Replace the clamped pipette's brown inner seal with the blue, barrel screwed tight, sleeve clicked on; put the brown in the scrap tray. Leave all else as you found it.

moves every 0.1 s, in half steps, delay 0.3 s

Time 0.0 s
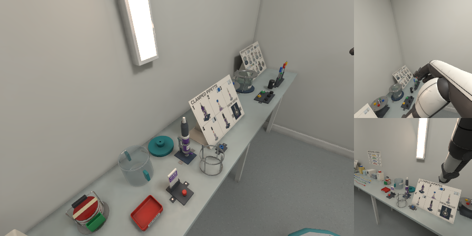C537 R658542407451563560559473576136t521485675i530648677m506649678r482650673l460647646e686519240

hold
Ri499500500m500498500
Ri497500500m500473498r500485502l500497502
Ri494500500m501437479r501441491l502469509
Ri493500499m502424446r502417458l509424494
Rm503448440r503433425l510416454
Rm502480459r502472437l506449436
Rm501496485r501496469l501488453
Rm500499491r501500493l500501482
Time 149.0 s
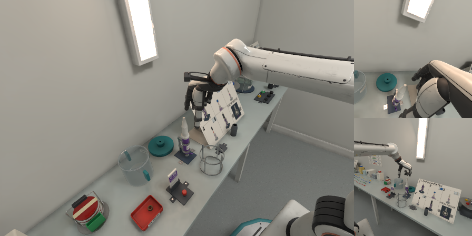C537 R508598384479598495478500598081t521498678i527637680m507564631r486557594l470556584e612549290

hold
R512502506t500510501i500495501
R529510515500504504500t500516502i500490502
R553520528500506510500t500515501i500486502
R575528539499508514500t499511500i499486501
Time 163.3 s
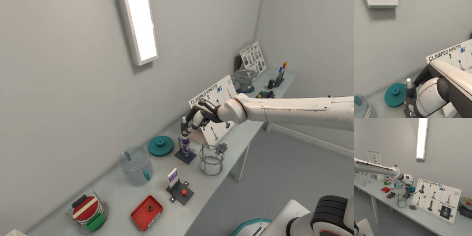C537 R499623392436577499498500600014t525543676i521593678m510564589r486561580l469559572e614549288

Rt500492500i501506500m500499503r500499502l500499502
Rt498487500i500509500m500499508l502498504
Rt497490501i500506500m499499508r499497508l502498508
Rt498496501i500501500m499500509r500498506l501500505
R504496500m500500508l500499503
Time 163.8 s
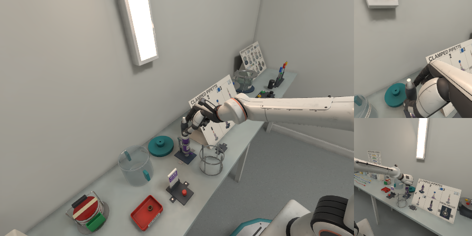C537 R499623392436577499498500600024t525536676i521600678m510563591r486560581l468558574e614549288

R514480499t499501500m500500507r500500503l500500502
R526462499500498502500m500500503l500500502
R532450499m500500502r500500503l501500502
R534442499r500500503l501500502
R536428499r500500503
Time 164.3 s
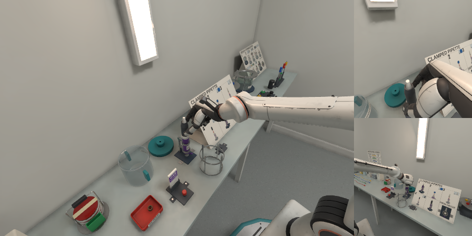C537 R501621392436577499498500600032t522530677i521603678m509562604r486558589l469557581e614550287

R538418501l500499502
R532414501r500499502
R524422501l501499501
R514440501
R510458500
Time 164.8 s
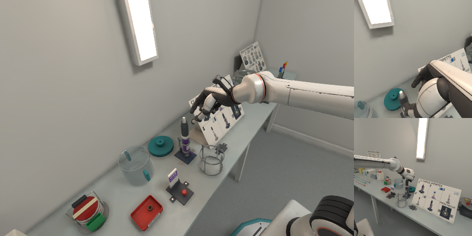C537 R511602392435576498497500600031t521530677i521603678m509562605r486558593l469556584e619551279

R506478500
hold
hold
hold
hold
